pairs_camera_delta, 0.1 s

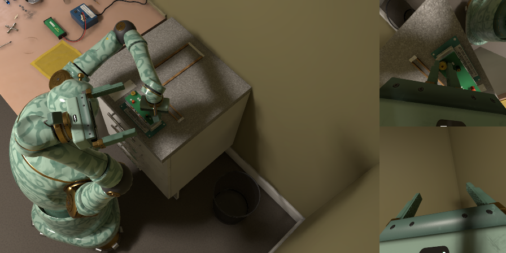R -145 -38 867, 95 -29 7, 29 87 -40, 110. L -139 -44 1608, -3 44 90, -99 -12 2, 18. Base. Camera 1508, 4 -45 -89

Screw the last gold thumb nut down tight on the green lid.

R: position x=+0 y=+0 z=+0 | L: position x=+0 y=+0 z=+1 rotation rx=-1.1 ry=+12.9 rz=+26.2 grip=-4 | base forward=+0 left=+0 turn_left=+0.0
